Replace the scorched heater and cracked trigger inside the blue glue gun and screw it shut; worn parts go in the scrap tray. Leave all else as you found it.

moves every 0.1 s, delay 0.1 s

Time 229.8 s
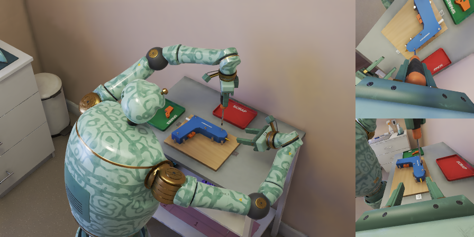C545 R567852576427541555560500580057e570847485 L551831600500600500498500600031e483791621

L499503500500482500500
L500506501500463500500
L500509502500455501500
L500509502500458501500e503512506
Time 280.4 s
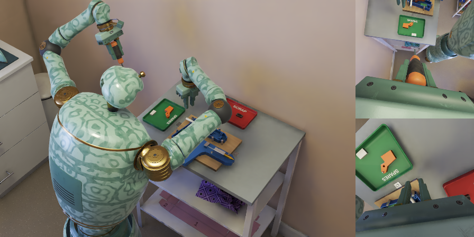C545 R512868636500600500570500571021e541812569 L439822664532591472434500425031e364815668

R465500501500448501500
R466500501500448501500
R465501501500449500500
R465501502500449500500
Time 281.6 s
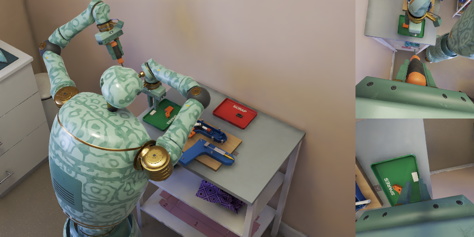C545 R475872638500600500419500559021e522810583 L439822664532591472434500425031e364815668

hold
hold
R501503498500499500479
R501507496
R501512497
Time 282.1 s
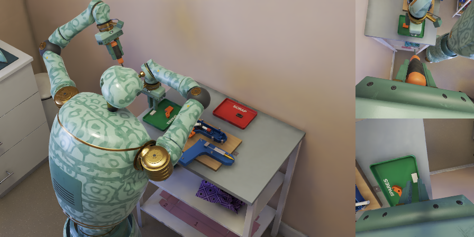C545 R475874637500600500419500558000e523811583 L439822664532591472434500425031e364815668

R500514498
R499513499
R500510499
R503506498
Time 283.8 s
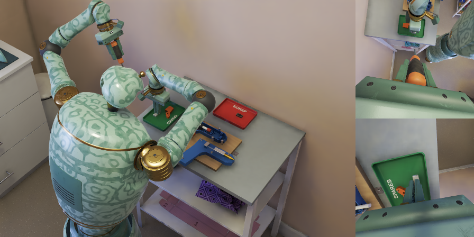C545 R480875635499600500419499558022e527811581 L439822664532591472434500425031e364815668

R497487502
hold
hold
hold
hold
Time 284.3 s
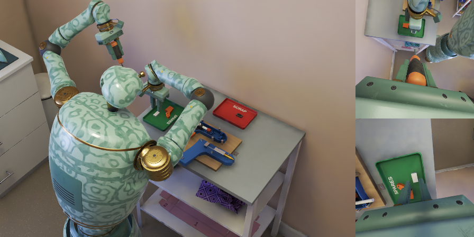C545 R479872636500600500419499558022e526809581 L439822664532591472434500425031e364815668

hold
R500509499
R500517499500501499500
R499519500
R499516500
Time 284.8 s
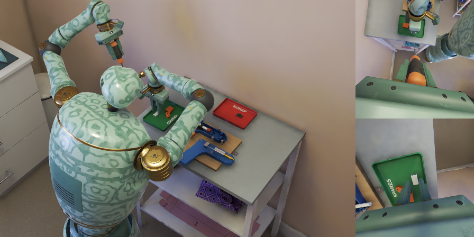C545 R479878636500600500419500559022e526813582 L439822664532591472434500425031e364815668

R500509499
R500503499
hold
hold
R500499499500500501478
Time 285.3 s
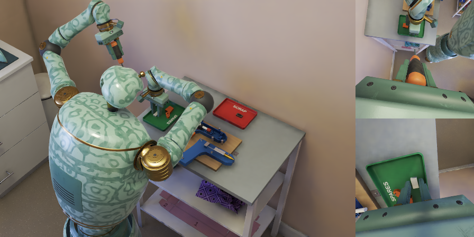C545 R479880636500600500419500559022e526814582 L439822664532591472434500425031e364815668

hold
R500500500500500500500
R499500500
hold
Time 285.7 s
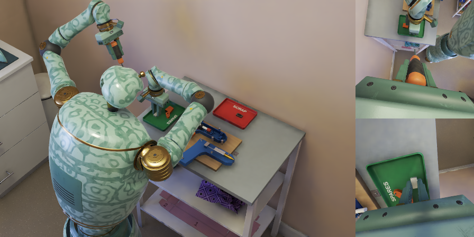C545 R479880636500600500419500559015e526814582 L439822664532591472434500425031e364815668

hold
R500489499
R501478499500502500500
R506473496500511500500
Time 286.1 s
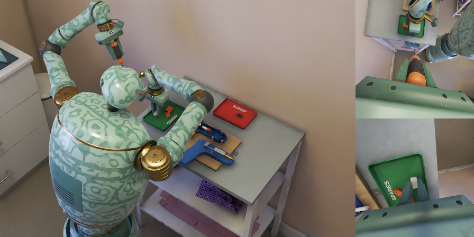C545 R479876636500600500420500560015e526811581 L439822664532591472434500425031e364815668

R511475493500523500500
R516479490500536500500e515494488
R520483488499545500500
R522488487499549500500
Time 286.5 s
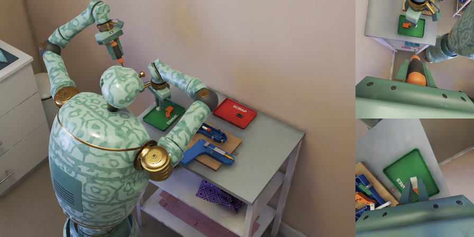C545 R485867632500600500456500590015e532808577 L439822664532590472434500425031e364815668

R522490487500550500500
R522492487500550500500
R523493486499550499500
R523494486499550499500
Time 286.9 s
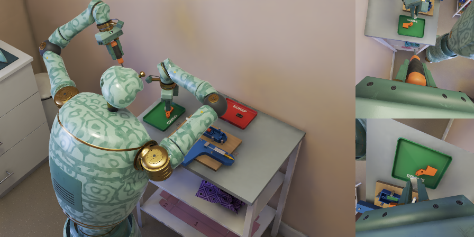C545 R495864627500600500526500596015e539808570 L439822664532590472434500425031e364815668

R523495486500550500500e517508484
R523496486500550500500
R523497486500550500500
R523497486499550500500
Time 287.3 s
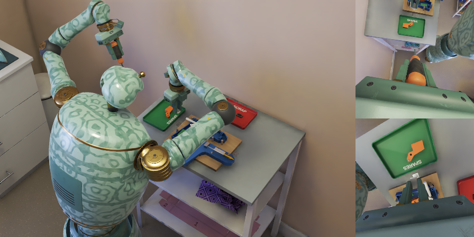C545 R505862621500600500584500555015e547811562 L439822664532591472434500425031e364815669

R523497486499551499500
R523498486500550499500
R524499486500550499500
R524499486500550500500
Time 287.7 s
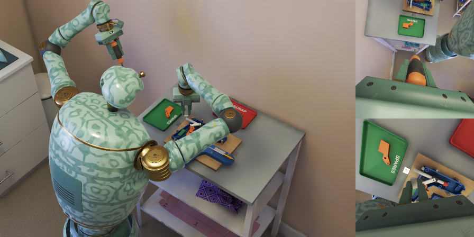C545 R515861615500600500599500485015e552814554 L439822664532590472434500425031e364815669

R523499486500550500500
R523500486499550500500
R523501486499550500500e509513483
R524501486500550500500
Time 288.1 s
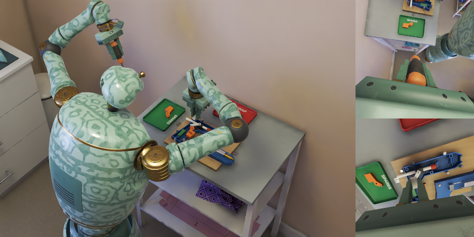C545 R524862610500600500564500423015e557818546 L439822664532591472434500425031e364815669

R523502486500550499500
R523503486499550499500
R523504486499550500500
R523505486500550500500
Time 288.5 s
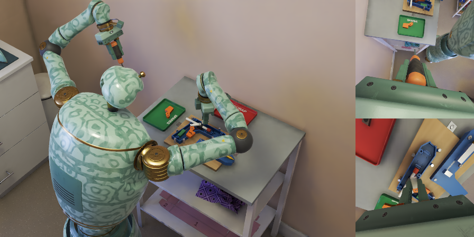C545 R534863604500600500496500400015e560823538 L439822664532590472434500425031e364815669

R522507487500548500500
R520510488499538500500
R517514490499525499500
R510513493500513499500
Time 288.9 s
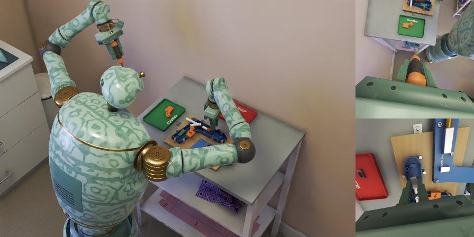C545 R543867599500600500444500417015e562828531 L439822664532591472434500425031e364815669

R503510497
hold
R499501500
hold
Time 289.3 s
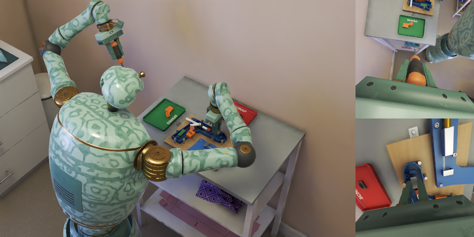C545 R544870598500600500441500420015e562830530 L439822664532591472434500425031e364815669

hold
R500506500
R500512500
R499513500
R499511500
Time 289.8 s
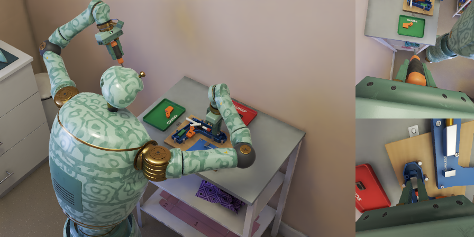C545 R544874598500600500441500419015e562833530 L439822664532591472434500425031e364815669

R499507499
R500503499
R500501499
hold
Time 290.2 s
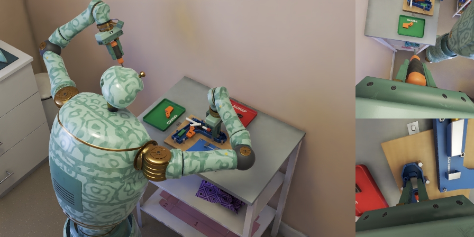C545 R544876598500600501441501419015e562834529 L439822664532591472434500425031e364815669

hold
R500502500
R500503500
R500504500
R500505499
R500506499
hold
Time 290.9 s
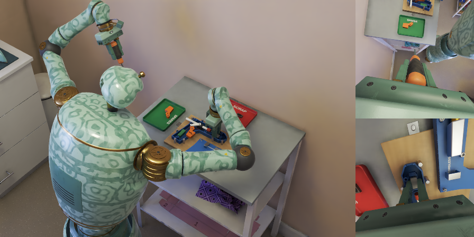C545 R544876598500600501441501419015e562834529 L439822664532591472434500425031e364815669

hold
R500502500
R500499500
R500499499
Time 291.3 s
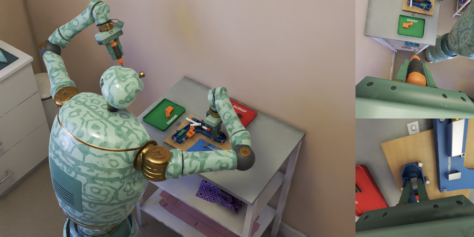C545 R544876599500600500441500419015e562834529 L439822664532591472434500425031e364815669

hold
R500500499
hold
R500502500
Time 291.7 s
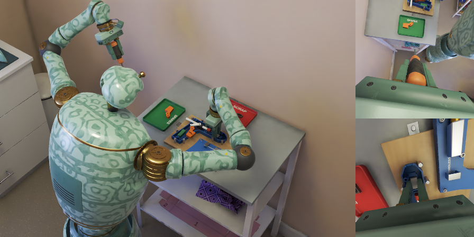C545 R544876598500600500441500419015e562834529 L439822664532591472434500425031e364815669

R500502499
R500502499
R499502499
hold
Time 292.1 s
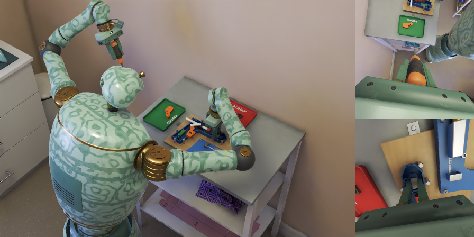C545 R544877598500600500441501419015e562834529 L439822664532591472434500425031e364815669

hold
R499503500500500500510
R500503499500500500506
hold
R500502499
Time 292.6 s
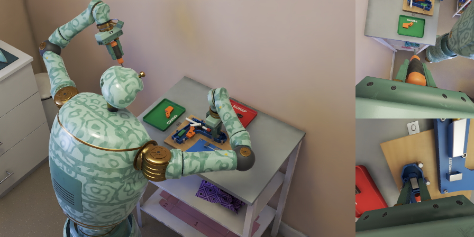C545 R544878598500600500441501419021e562835529 L439822664532591472434500425031e364815669

R499496500
R499490500
R500486500
R500485500
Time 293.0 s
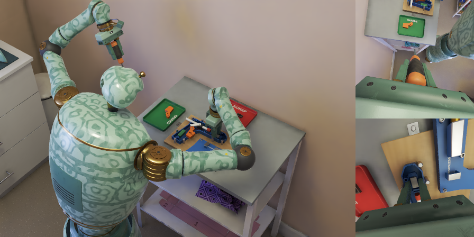C545 R544874598500600500441501419021e562833529 L439822664532591472434500425031e364815669

R500482496
R500475491
R501472482500501500503
R502475470
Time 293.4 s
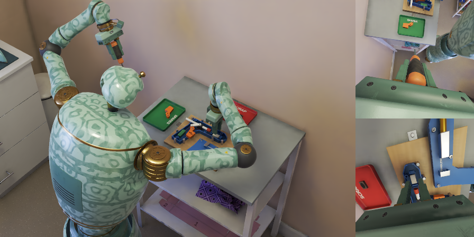C545 R544865595500600501440501420024e562828526 L439822664532591472434500425031e364815669

R503482461
R503490458
R503497461
R502502466
